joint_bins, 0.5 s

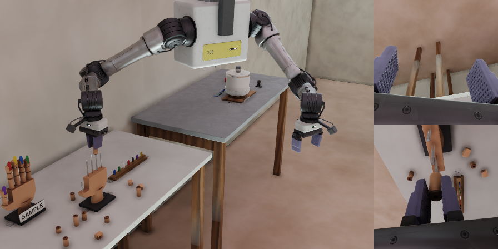R joints -47 46 50 107 61 -92 43, 177 -646 1029, 0 -1 -100, -88 -48 0, 18. L joints 48 9 -51 74 41 -101 45, 576 53 1013, 0 0 -100, 0 -100 0, 94. Torso joints 525. Camera 1620 -1139 1719, -79 49 -38, 53 85 0

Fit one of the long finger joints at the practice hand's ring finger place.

126 129 125 126 129 133 129 1 128 128 128 128 128 127 128 255 127
